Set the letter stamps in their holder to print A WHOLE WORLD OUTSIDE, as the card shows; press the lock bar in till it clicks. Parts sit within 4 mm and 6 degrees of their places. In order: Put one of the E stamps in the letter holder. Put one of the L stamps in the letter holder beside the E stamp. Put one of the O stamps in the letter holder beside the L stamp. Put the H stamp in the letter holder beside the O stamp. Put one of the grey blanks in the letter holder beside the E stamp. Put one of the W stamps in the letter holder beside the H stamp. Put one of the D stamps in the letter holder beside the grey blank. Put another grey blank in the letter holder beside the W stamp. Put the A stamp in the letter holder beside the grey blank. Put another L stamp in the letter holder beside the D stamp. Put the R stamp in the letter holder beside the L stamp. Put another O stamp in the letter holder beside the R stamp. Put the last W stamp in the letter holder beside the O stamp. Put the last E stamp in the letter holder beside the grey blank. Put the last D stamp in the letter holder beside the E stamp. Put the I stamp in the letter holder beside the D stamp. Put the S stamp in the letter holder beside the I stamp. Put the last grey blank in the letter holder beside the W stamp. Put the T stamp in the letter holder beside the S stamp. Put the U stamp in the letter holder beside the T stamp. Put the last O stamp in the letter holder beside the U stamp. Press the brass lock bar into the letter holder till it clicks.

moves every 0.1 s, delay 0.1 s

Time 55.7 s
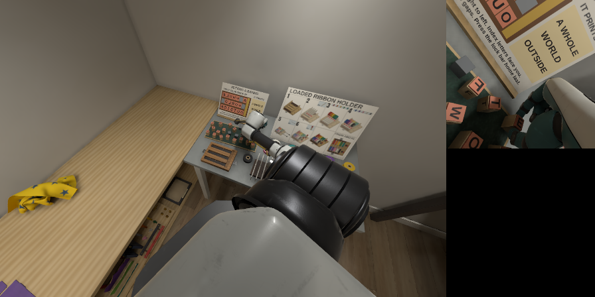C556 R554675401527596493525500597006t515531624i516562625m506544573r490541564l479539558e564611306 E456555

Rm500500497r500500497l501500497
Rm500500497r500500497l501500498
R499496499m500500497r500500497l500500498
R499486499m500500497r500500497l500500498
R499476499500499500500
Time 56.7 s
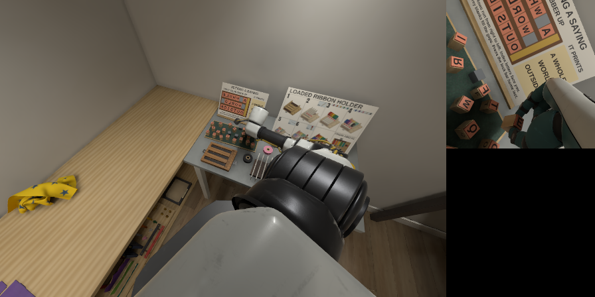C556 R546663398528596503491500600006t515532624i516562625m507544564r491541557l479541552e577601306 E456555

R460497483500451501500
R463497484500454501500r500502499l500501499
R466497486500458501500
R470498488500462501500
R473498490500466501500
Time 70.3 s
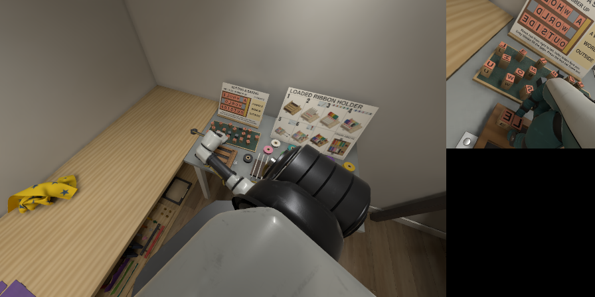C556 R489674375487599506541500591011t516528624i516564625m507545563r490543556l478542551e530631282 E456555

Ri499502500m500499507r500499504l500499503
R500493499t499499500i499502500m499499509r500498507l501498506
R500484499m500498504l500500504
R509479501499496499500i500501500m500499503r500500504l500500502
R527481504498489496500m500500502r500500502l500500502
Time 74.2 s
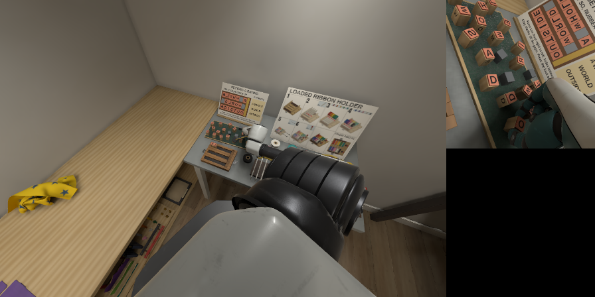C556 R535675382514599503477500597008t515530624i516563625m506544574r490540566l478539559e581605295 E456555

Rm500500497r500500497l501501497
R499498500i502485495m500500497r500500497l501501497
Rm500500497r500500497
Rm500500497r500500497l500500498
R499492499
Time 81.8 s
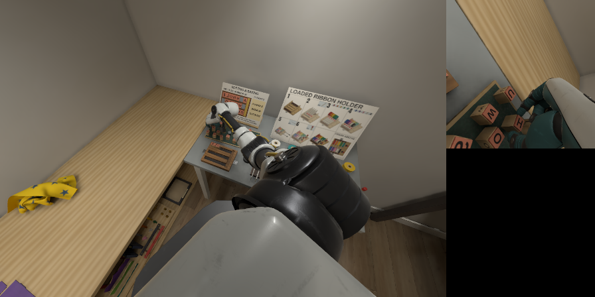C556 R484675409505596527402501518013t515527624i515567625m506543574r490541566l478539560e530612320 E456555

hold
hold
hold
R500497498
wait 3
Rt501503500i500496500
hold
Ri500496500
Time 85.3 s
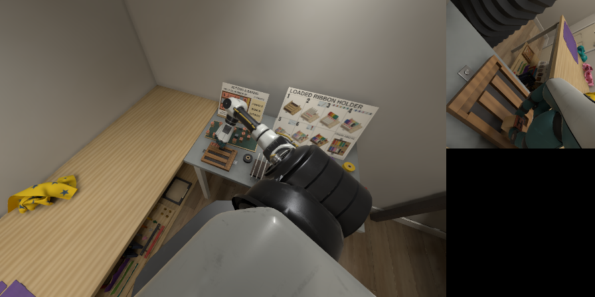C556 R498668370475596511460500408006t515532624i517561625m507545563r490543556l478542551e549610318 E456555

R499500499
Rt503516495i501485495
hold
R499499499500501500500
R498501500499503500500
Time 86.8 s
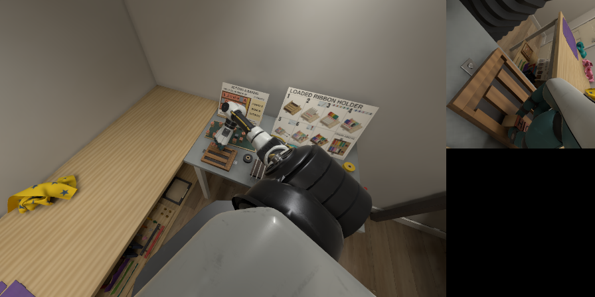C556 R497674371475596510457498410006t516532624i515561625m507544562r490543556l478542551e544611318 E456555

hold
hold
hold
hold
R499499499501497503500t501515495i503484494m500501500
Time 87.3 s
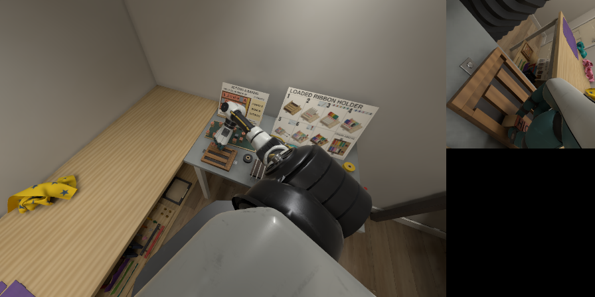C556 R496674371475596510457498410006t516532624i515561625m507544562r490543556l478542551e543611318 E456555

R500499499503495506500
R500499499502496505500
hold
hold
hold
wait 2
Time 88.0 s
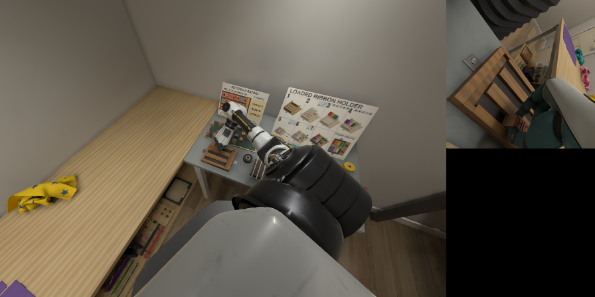C556 R496674371469594510462498407007t516532624i516561625m507545562r490543556l478542551e544611318 E456555

R500499499
hold
hold
Rt500508498i501492498
Rt500499500i500499500
Rt500498500i500502500
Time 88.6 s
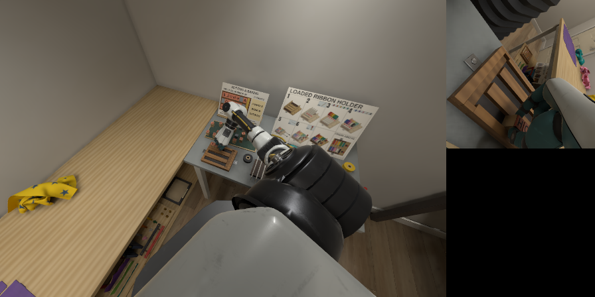C556 R496674371469594510462498407007t516532624i516561625m507545562r490543556l478542551e544611318 E456555

Rt500497500i500503500
hold
Ri500501500
Ri500501500m500499505r500498503l500499501
Ri499502500m500499506r500498506l500498505
R500491499501500499500t499499501m500500506r500499504l500499504
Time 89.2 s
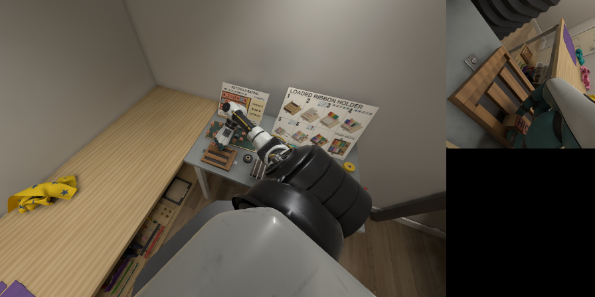C556 R496675371469594510462498407012t516528624i516565625m507545563r490542556l478541551e544611318 E456555

R500480499502501499500m499501504r500501505l500499503
R506476504501512498500m500500502r500500505l501498503
R515481513499531496500m500500502
R522489521497545496500m500500502r500499503l501499502
R524494524496551497500l501500501
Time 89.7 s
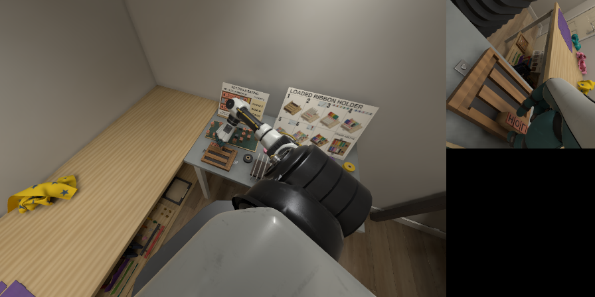C556 R498668373473595515451500413014t515527625i515567626m506545570r490541564l478538557e555607317 E456555

R524496525495552497500m500500502l500501501
R523497525495551498500
R523499526495550499500l500501501
R522501525495548500500m500499501
R520504523496542501500
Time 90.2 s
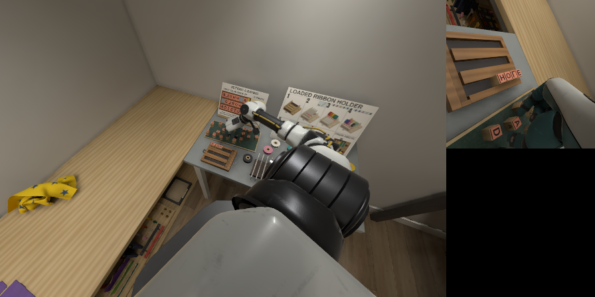C556 R511666386498598520401501485014t515527625i515567626m507544573r490540566l479539559e573597315 E456555

R515509516498531501500m500499501
R509511509499519501500
R504506504500509500500
hold
hold
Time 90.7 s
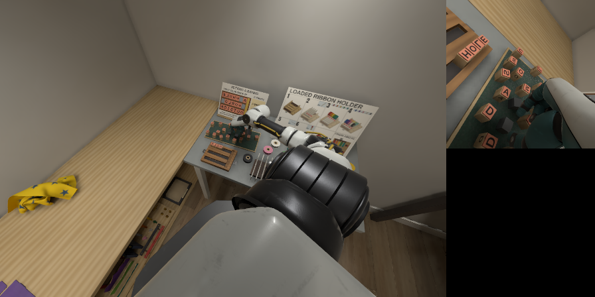C556 R520670395505599512409500542013t515527625i515567626m507543574r490540566l479539559e574600311 E456555

hold
R499507500500502500500
R500514501500504500500
R500515500
R499511500
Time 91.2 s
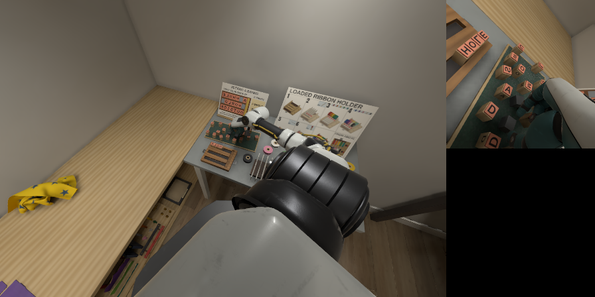C556 R520673395506599512410500544013t515527625i515567626m507543574r490540566l479539559e572603311 E456555

R499505499
hold
hold
hold
Rt500506500i500494500
hold
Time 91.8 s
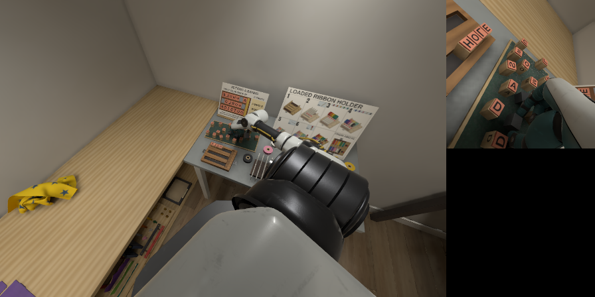C556 R520677395506599512411500545013t515527625i515567626m507543574r490540566l479539559e569605310 E456555

Rt500506500i501494500
Rt500503499i500496499
Rt501510497i502490497m500500499r500500498l500500499
Rt501516494i502484494m500500497r500500497l501500497
Rt502518494i503483494
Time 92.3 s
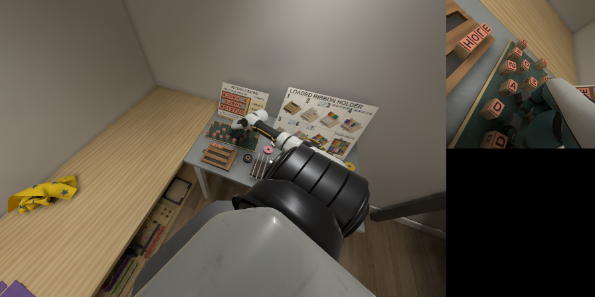C556 R520677395506599512411500545007t515531625i515562626m507543574r490540566l479539559e570605310 E456555

Rt502518494i503483494m500500497r500500497l501501497
Rm500500497r500500497
R499498499m500500497l500500498
R499492499m500500497r500500497l500500498
R499481499
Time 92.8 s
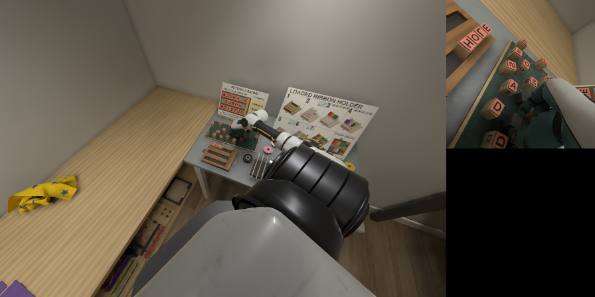C556 R520677395506599512411500545005t515532624i516562625m507544569r490540561l479540555e570605310 E456555

R498473498500502500500m500500497r500501497l500501498
R494472496500506500500
R488479491500512499500m500500497r500501498l500501498
R481488485500519499500
R475494481500526500500
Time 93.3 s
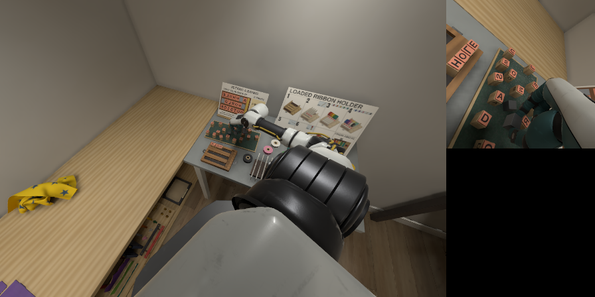C556 R518666394508599512415500553005t515532624i516562625m507544565r490541558l479541552e576599310 E456555

R470496478500531500500m500501499r500501499l500501499
R467496477500534500500
R465497475501537500500
R463499474501539500500r499502499
R461501472500542499500
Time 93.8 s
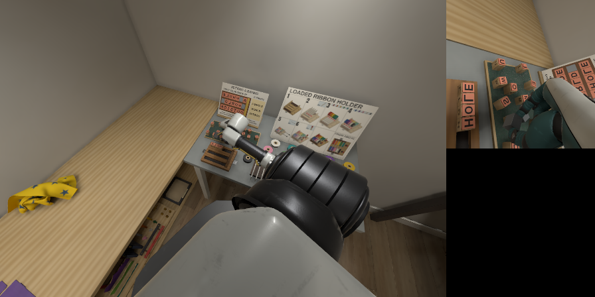C556 R503664382512599506457500590006t515532624i516562625m507545563r490542556l478542550e558621295 E456555

R459502471499544499500
R458506470499544499500
R462511472500539499500
R477518482500523499500
R492520493
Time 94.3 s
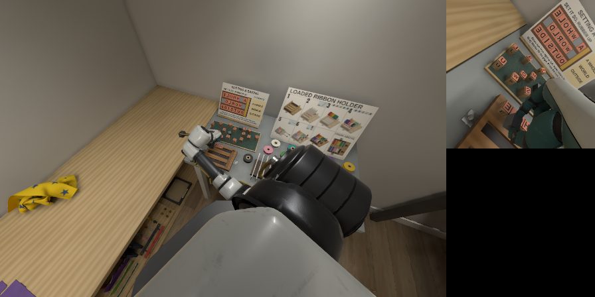C556 R484667368513599496532500595006t515532624i516562625m507545563r490543556l478542550e516630281 E456555

R500513499
R500503499500500500500
R499499499
hold
R499499499500501500500
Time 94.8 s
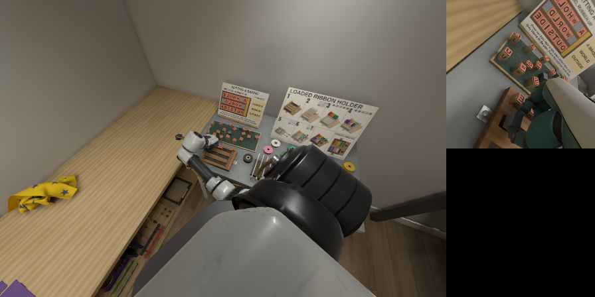C556 R481673366513599495539500592006t515532624i516562625m507545563r490543556l478542550e512630280 E456555

R500500499500503501500
R500501499501504501500
hold
R499500499
R500502499
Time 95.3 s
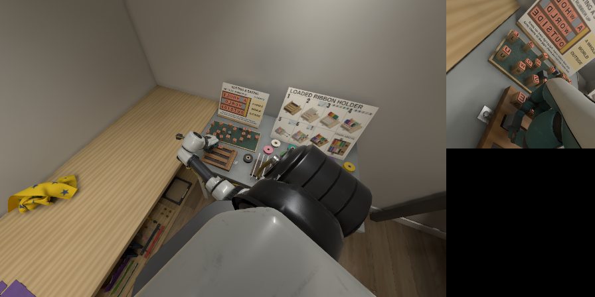C556 R482673366512599495542499591006t515532624i516562625m507545563r490543556l478542550e512630280 E456555

R500504499
R499504499
R498502499
R497500500
R497500500
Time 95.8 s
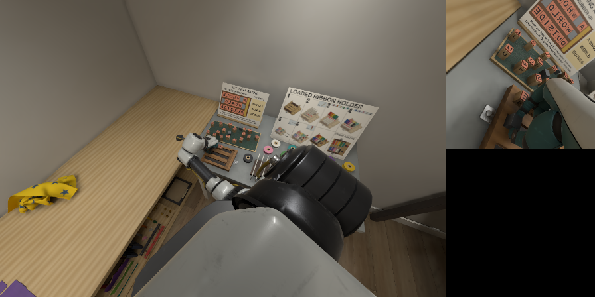C556 R481675366512599495542499591006t515532624i516562625m507545563r490543556l478542550e512630280 E456555

hold
hold
Rt503517495
Rt502508498i501492498
Rt500499500i500501500
Rt500498500i500502500
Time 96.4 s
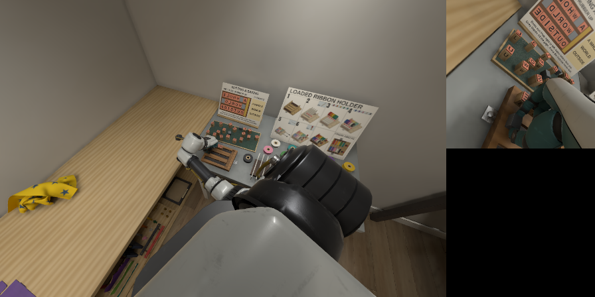C556 R481675367512599495542499591006t515532624i516562625m507545563r490543556l478542550e511630281 E456555

Rt500496500i500504500
Rt500496500
Ri500503500
Ri500503500
hold
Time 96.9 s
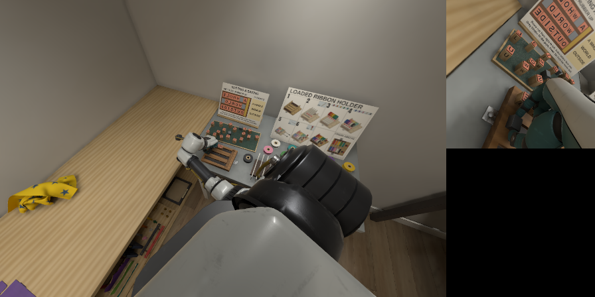C556 R480675367512599495542499591011t515529624i516565625m507545563r490543556l478542550e511630281 E456555

Rt501497500
R500499499
R500492499
R500480499500500501500i499502500
R512475507500507502500t499500500i499500500m500499504r500499502l500499501
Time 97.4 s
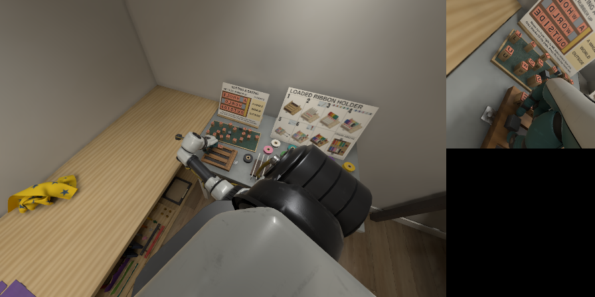C556 R481673366512599495542500591015t515526624i516567625m507545563r490543556l478542550e511630280 E456555

R532479519501518502500t500501500i500499500m500499507r500498506l501498505
R548486529502526502500m499499507r500499504l500498504
R555491533502530503500t500501500i500499500m499500505r500497504l501498506
R557495534503531503500m499500504r500498504
R557497533503531502500m500500502l501500504
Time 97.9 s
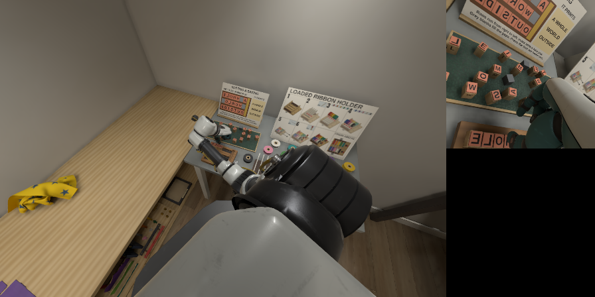C556 R501666379504600494574501567014t515527624i515567625m506543571r490540561l478539556e521627294 E456555

R557499533503531501500m500500502l500500502
R555500532503530501500m500501502r500500502
R546504526503525500500l500500501
R532508518503518500500
R516508508502510500500r500501501
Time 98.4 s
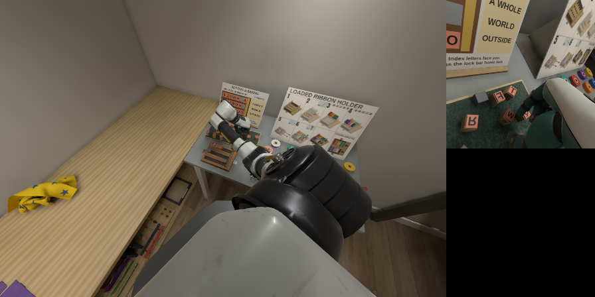C556 R527667394500600498597500525014t515527624i515567625m506544574r490539565l478539559e531617313 E456555

R506503502
hold
hold
R499505498
R499511498
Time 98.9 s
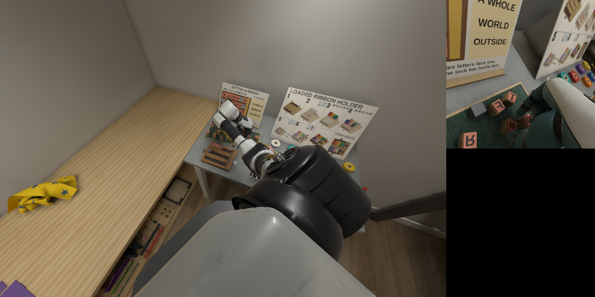C556 R531670397500600500599500516014t515527624i515567625m506544574r490540566l478539560e531616315 E456555

R499511498
R499507499
R500503499
hold
hold
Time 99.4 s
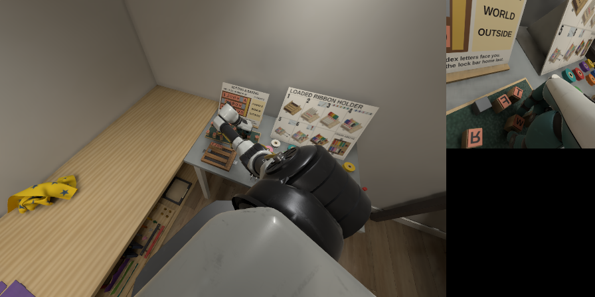C556 R531675397500600500599500517014t515527624i515567625m506544574r490540566l478539560e529616315 E456555

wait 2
Rt500504500i500495500
hold
Rt500504500i500495500
Rt500504500i501495500
Rt500502499i501496499
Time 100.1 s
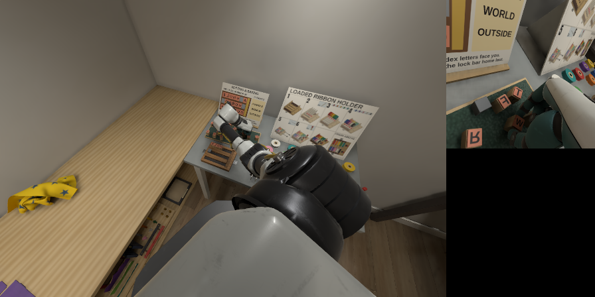C556 R531675397500600500599500517009t515530624i515563626m506544574r490540566l478539560e529616315 E456555

R499498499500501500500t501508498i502490497m500500498r500500498l501500498
Rt501514495i502485494m500500497r500500497
Rt501517494i502485494m500500497r500500497l501500497
Rt501517495i502485495m500500497r500500497
Rt502517495m500500497r500500497l501500497
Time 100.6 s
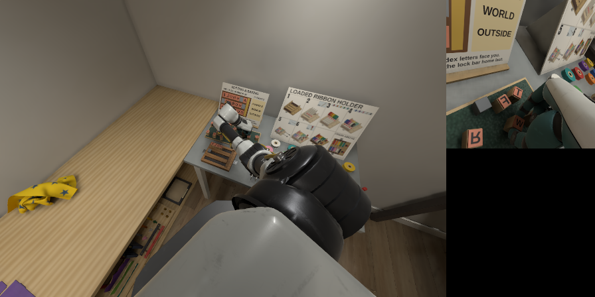C556 R531675397500600500599500516007t515531624i516560625m506544572r490540563l479539558e528616315 E456555

Rm500500497r500500497
Rt502516495i503484494m500500497r500500497l500500498
R500496498m500500497r500501497l500500498
R500486498
R500476498500499500500m500500497r500501498l500501498
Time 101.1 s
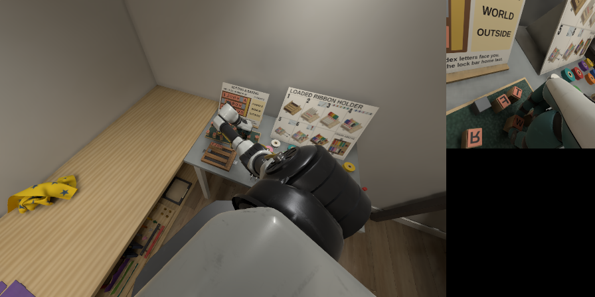C556 R531675396500600500599500516006t515532624i516561625m506544567r490540559l479539554e529616315 E456555

R496471495500496500500
R490473490500490500500
R479481479500478500500m500501498r500501499l500501499
R468490468500468500500
R459496459500460500500
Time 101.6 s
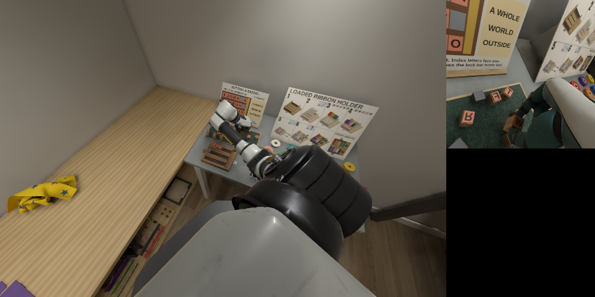C556 R526663392500600500595500532006t515532624i516561625m506545564r490541557l478541552e535619310 E456555

R455498456500455500500t503516495r499501499l500501499
R456504457500456500500
R460511461500460500500
R474518474500474500500
R489522489500489501500
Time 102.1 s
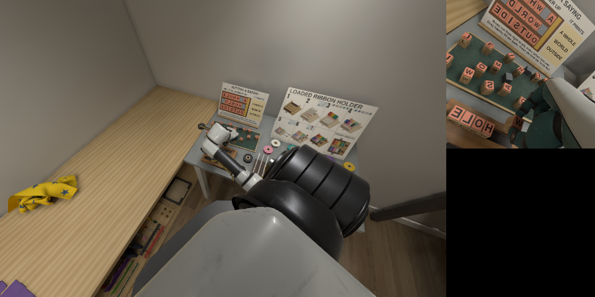C556 R503665370501600500543499590007t516531624i516561625m506545563r490542556l478542551e539629285 E456555

R497516499
hold
R499500500500500500500
hold
hold
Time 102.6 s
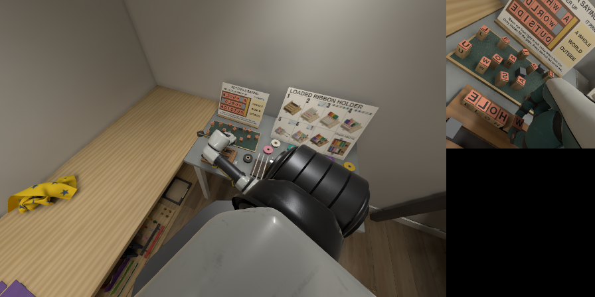C556 R502671369500600500538500592007t516531624i516561625m506545563r490542556l478542551e539630280 E456555

hold
R500501500500501500500
R500503501
R499505500
R498505500
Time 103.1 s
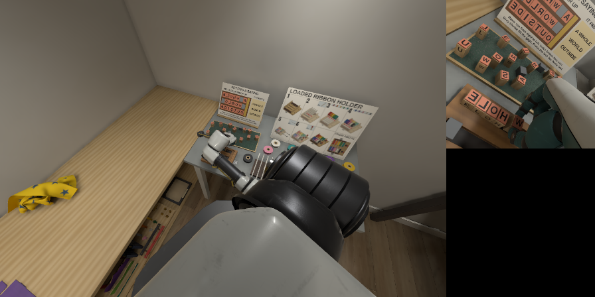C556 R502672369500600500539500592007t516531624i516561625m506545563r490542556l478542551e539630281 E456555

R498504499
R497502500
R497500500
hold
R498498500
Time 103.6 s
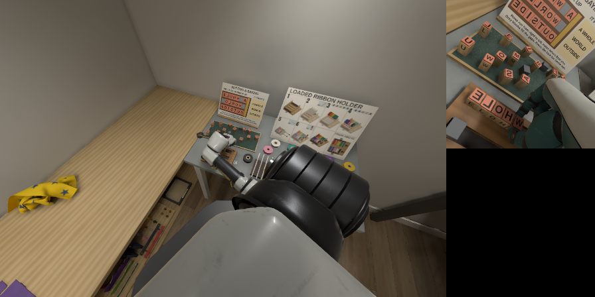C556 R501674370500600500539500592007t516531624i516561625m506545563r490542556l478542551e537631280 E456555

hold
hold
Rt501514496i501487496
Rt501506499i501494499
Rt500499500i500501500
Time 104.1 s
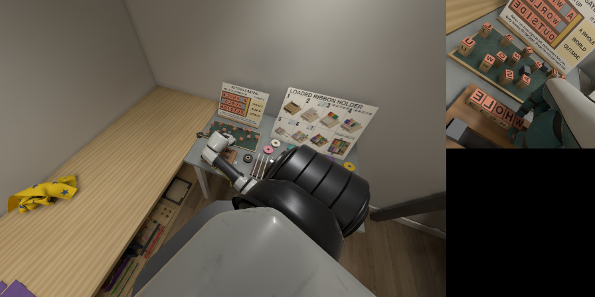C556 R501674370500600500539500592007t516531624i515561625m506545563r490542556l478542551e537631280 E456555

Rt500497500i500502500
Rt500497500i500503500
Ri500502500
Ri500502500m500500502r500499502l500499501
Ri500502500m500501504r501497503
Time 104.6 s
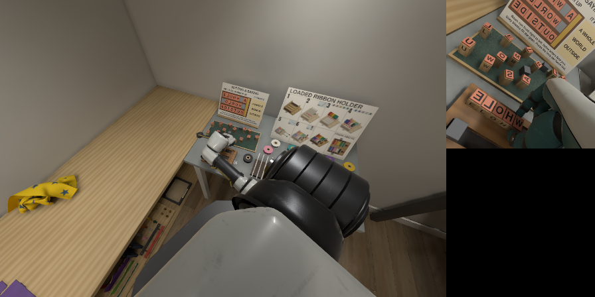C556 R501674370500600500539500592012t516528624i516565626m506545563r490542556l478542551e537631280 E456555

Rt499499500i499502500m500499505r500498506l501498505
Rm500498507r500499504l501499503
R500498499r500500503l501499506
R500490499m500501503r500500502
R500479500500499500500m500500502r500500502l500499504
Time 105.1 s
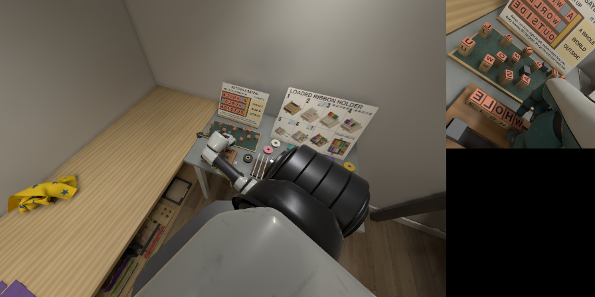C556 R501674370500600500539500592013t515527624i515567626m506543571r490540562l478540555e537631280 E456555

R504478505499485497500m500500502r500500502l500500502
R510484512498468494500r500500502
R515491515499458492500m500500502r500500502
R516495516500454491500
R516498515502453491500
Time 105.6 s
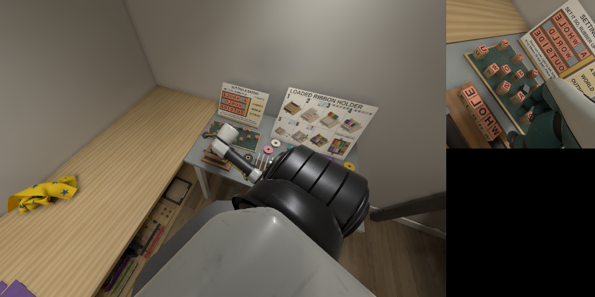C556 R506666375510600501493500600013t515527624i515567626m507544574r490540565l478539559e551627286 E456555

R516499515503453492500
R515500513504454493500
R515502513505455494500
R513506510505465496500
R509510507504478498500
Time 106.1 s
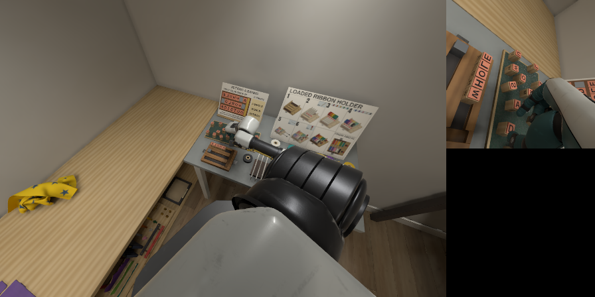C556 R514667383517597519422501562013t515527624i515567626m507544574r490540566l478539559e575609298 E456555

R504508503502490500500
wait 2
R499499499500500500500
hold
R499499500
R499503500
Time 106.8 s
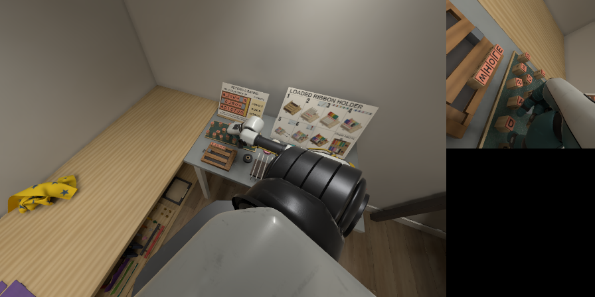C556 R516670384514596524414500551013t515527624i515567626m507544574r490540566l478539559e578605300 E456555

R498509500
R498511500
R499510500499499500500
R499505499
R499501499500500500500
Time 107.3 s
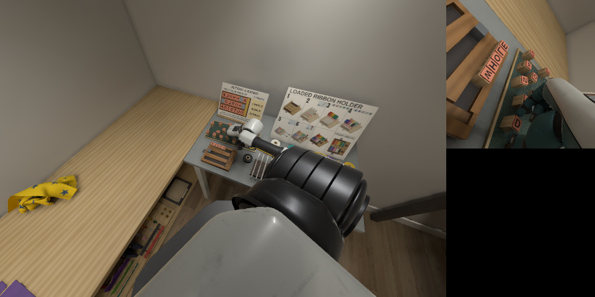C556 R516675385514596524414500550013t515527624i515567626m507544574r490540566l478539559e575608299 E456555

hold
hold
Rt500504500i500494500
hold
Rt500504500i501493500
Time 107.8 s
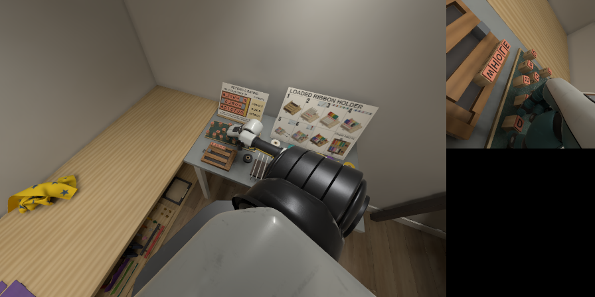C556 R516675385514596524414500550010t515529624i515564626m507544574r490540566l478539559e575609299 E456555

Rt500501500
Rt500505499i501493498
Rt501512496i502487495m500500497r500501498l501500498
Rt502518494i503483493r500500497
Rm500500497r500500497l501500497
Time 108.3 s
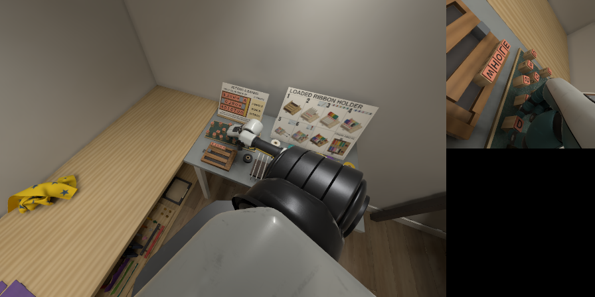C556 R516675385514596523414500550007t515530624i516560626m507544574r490540565l479539559e575609299 E456555

Rm500500497r500500497
Rm500500497r500500497l501500498
Rm500500497r500500497l500500498
hold
R500494500m500500497r500501497l500500498
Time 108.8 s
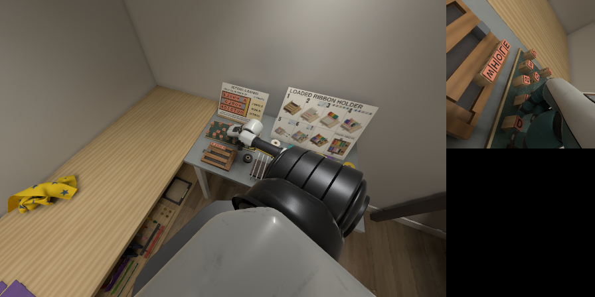C556 R516675385514596523414500550006t515531624i516560625m507544568r490540560l479540555e575609299 E456555

R500483500
R498474498500497500500m500500497r500501498l500501498
R493471495500491500500
R488475491500483500500t502517495m500501498r499501499l500501498
R483484487500473500500
